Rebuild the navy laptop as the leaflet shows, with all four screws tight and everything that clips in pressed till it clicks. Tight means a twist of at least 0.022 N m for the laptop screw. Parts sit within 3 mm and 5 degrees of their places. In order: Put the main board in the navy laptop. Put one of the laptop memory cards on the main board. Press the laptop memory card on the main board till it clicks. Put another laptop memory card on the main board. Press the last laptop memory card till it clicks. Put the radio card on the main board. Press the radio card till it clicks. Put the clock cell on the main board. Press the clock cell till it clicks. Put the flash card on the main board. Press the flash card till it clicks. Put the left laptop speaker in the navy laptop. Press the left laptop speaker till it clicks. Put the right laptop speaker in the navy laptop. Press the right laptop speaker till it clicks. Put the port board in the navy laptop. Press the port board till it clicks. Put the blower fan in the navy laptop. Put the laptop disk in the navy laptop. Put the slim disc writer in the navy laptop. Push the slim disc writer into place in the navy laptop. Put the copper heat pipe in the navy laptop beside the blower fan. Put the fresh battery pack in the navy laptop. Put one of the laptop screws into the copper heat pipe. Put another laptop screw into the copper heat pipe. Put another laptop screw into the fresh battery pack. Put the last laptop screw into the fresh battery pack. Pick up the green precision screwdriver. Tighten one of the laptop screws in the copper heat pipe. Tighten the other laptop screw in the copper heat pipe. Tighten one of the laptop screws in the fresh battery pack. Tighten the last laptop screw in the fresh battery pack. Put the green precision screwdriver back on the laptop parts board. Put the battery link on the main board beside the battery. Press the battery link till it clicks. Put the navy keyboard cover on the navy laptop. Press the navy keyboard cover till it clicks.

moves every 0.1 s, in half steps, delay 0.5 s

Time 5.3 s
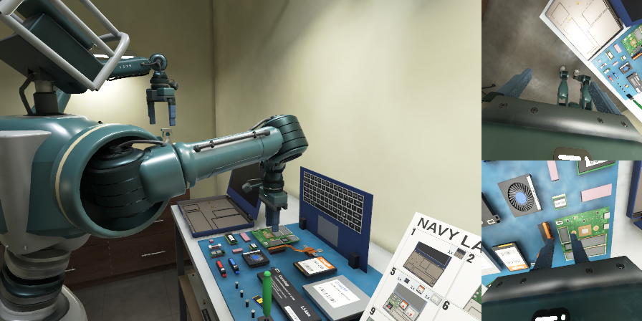C512 R523606464499600500465500594033e519520396 L425521515501600500578500437110e355480490

hold
hold
hold
R497508501
R495518502
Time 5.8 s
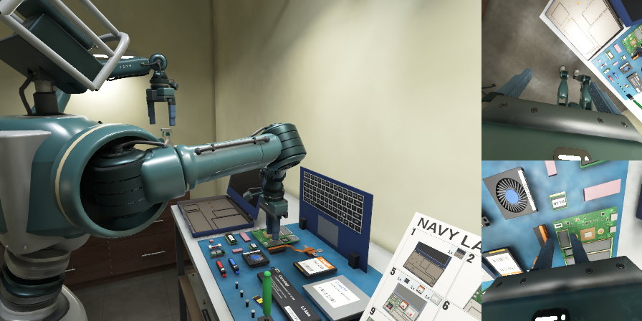C512 R523609465500600500465500594033e519522397 L425521515501600500578500437110e355480490

R495526502
R496526503
R497522501
R498518499
R500510500
hold
